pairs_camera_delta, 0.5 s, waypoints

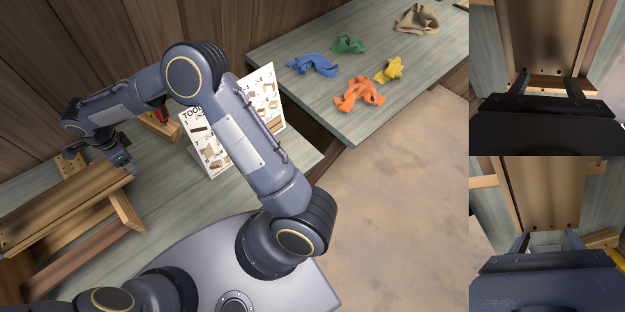R -332 18 692, 3 47 88, -64 -67 38, 72. L -618 224 573, -2 50 86, 64 67 -38, 70. Base. Head -27 61. Camera 826, 0 -49 -87

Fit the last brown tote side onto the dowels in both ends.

R: position x=-97 y=+26 z=-18 rotation rx=-1.0 ry=-1.9 rz=+0.5 grip=-1 | L: position x=-75 y=+12 z=-7 rotation rx=+0.9 ry=+1.2 rz=-0.8 | base forward=+0 left=+0 turn_left=+0.0 | head pan=+0.1 tilt=+0.0
